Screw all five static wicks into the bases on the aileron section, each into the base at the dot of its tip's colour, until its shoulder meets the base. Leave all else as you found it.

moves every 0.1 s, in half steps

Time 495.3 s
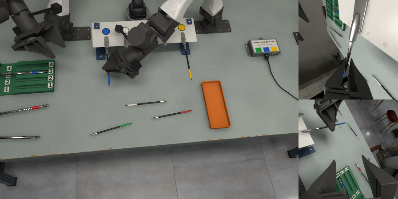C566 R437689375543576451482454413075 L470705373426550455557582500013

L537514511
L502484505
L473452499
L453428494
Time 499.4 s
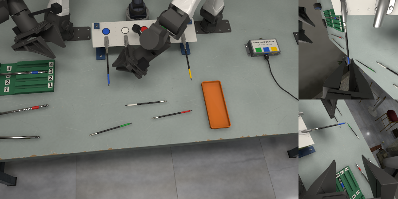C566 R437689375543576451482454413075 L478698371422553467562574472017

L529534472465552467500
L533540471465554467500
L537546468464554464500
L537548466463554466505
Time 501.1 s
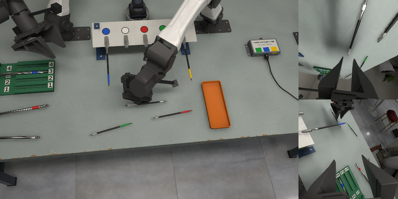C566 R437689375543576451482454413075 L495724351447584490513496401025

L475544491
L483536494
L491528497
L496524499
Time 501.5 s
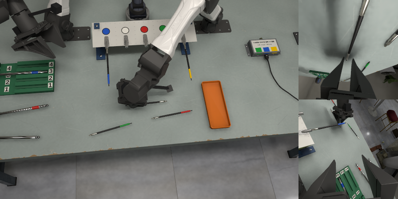C566 R437689375543576451482454413075 L492731350448585490513496401023

L500516500
hold
L500506500500498500477
hold
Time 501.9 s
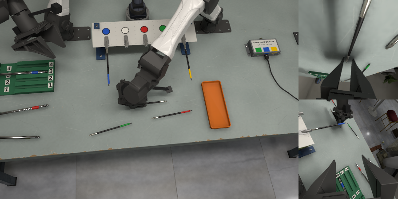C566 R437689375543576451482454413075 L492732350447584490513496401015

hold
hold
L501508498499500497500
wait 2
L503470499502488501500
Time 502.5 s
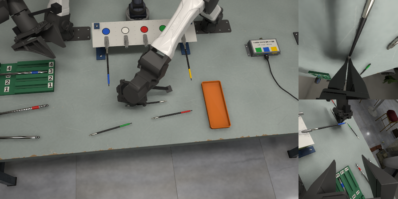C566 R437689375543576451482454413075 L491732350448585490514496401005

L502438501506472500500
L501424503510452501500
L501432503512438502500
L501444503513430505500
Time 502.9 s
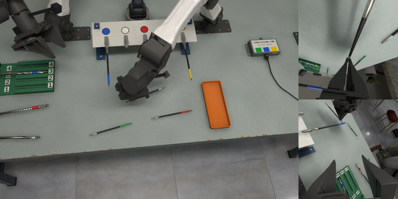C566 R437689375543576451482454413075 L492719351452585479544503410005

L499448502513428507500
L497452503511428510500
L496456505510428514500
L498458506509428518500
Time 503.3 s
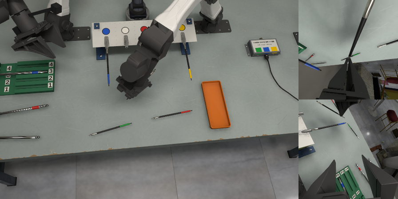C566 R437689375543576451482454413075 L491711351459584465579513440005

L498462506508428520500
L499466504507428522500
L499468504504430525500
L499470504504434525500
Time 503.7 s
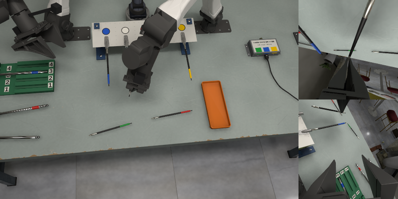C566 R437689375543576451482454413075 L491705353467581451594527482005

L499474508502440524500
L498482518502456518500
L496488528500474511500
L496494522500488506500
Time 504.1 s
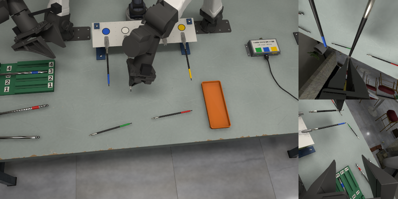C566 R437689375543576451482454413075 L491702356473579445593537506005

hold
L497498503
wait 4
L498498506
L496498511
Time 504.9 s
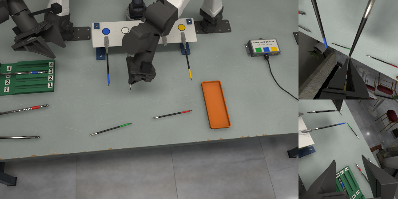C566 R437689375543576451482454413075 L491702358473579445592537507005

L498500512
L499498510
L499498510
L497498508
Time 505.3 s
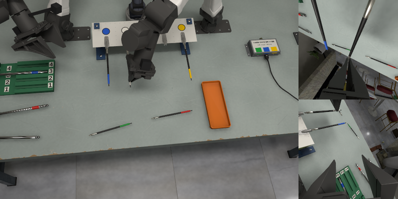C566 R437689375543576451482454413075 L491702360473579445592537507005

L497500508
L497498508
L499498508
L499500508
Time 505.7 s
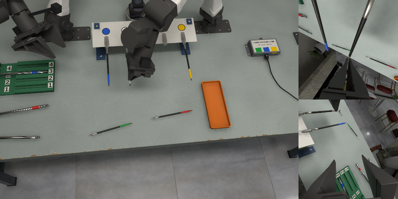C566 R437689375543576451482454413075 L490702361473578444592538507005

L499500508
hold
hold
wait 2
L500500506502500507500
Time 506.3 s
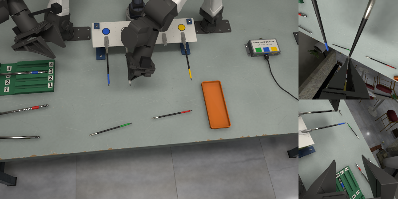C566 R437689375543576451482454413075 L490702361472578443592538508005

L501500504498500516500
L501498504499502521500
L499498502498502525500
L501498503496502530500
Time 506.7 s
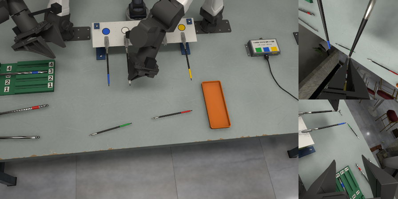C566 R437689375543576451482454413075 L490701361462572442586551507005

L501496504496502537500
L501496504496504543500
L501496504496504541510
L501496504496504528507
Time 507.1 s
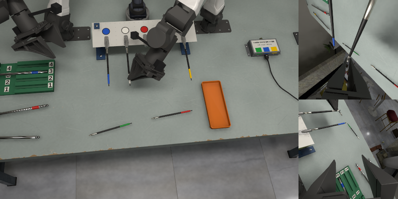C566 R437689375543576451482454413075 L491701362445558440570571504015

hold
hold
L498500506502502501500
L495502528510506497500
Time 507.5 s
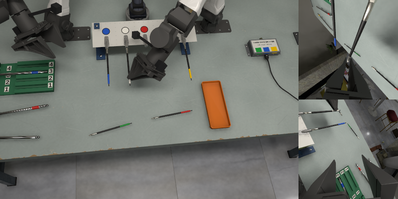C566 R437689375543576451482454413075 L490701362442557441568573503012

L490506552515512493500
L489506566520518490500
L483502566521518488500
L459474539515512493500
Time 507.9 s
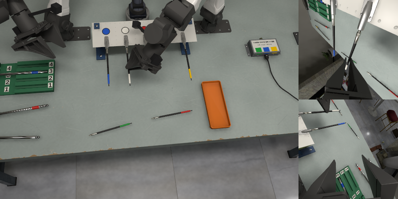C566 R437689375543576451482454413075 L488701373442567455574567505012

L437452510
L430454501
L426462499
L420468499
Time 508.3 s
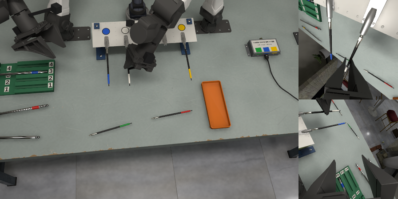C566 R437689375543576451482454413075 L486703373454577456583555509013

L418470499
L415470496
L420474497
L448494503
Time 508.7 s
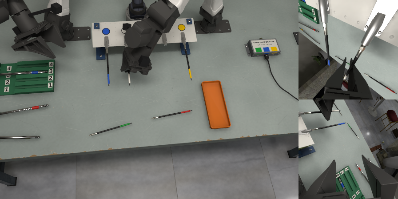C566 R437689375543576451482454413075 L483708373453577456583555508012

L482520509
L518546515
L547564517
L555550519
